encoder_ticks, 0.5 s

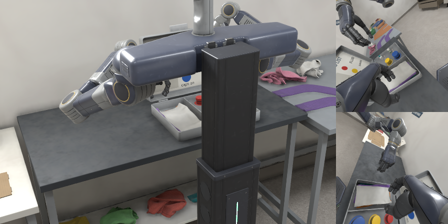R joints 68 81 -62 105 104 -86 -23, 422 -218 291, 0 0 -100, 47 88 0, 34, tips 15 22 124, 24 71 125, 6 72 125, -10 40 66, -21 39 60. L joints 25 64 -65 95 83 -82 -29, 426 -18 193, 0 -1 -100, 1 100 -1, 40, tips 15 -20 124, 24 -74 126, 6 -74 125, -10 -41 66, -22 -39 59. Torso joints 637. Base. Camera -1056 629 924, 81 -38 -45, -44 -90 -3
2819,2973,1344,3245,3235,1075,1783,34,15,22,124,24,71,125,6,72,125,-10,40,66,-21,39,60,2330,2777,1303,3129,2988,1121,1716,40,15,-20,124,24,-74,126,6,-74,125,-10,-41,66,-22,-39,59,637,0,0,2048

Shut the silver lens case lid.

2749,3092,1362,3111,3200,1100,1927,29,15,23,125,24,71,126,6,70,126,-10,40,67,-21,39,59,2418,2756,1301,3179,3010,1087,1682,41,15,-20,124,24,-75,126,6,-75,125,-10,-41,66,-21,-39,59,638,0,0,2048
